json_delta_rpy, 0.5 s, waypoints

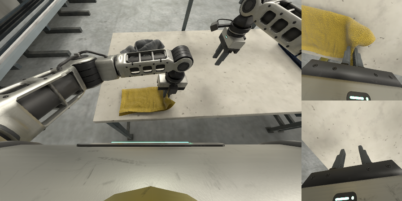R 518 -328 932, 0 0 -100, 100 -9 0, 41. L 360 -77 854, -1 8 -100, 5 -100 -8, 9. Base. Head 0 62. Camera 104 0 1276, 47 0 -88, 0 -100 0

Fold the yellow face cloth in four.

{"right": {"position": {"x": -0.1, "y": -0.1, "z": -0.1}}, "left": {"position": {"x": -3.5, "y": 29.5, "z": 29.1}, "rotation": {"roll": -9.7, "pitch": -0.6, "yaw": 0.1}, "grip": 0.05}, "base": {"forward": -0.1, "left": 0.0, "turn_left": 0.0}}
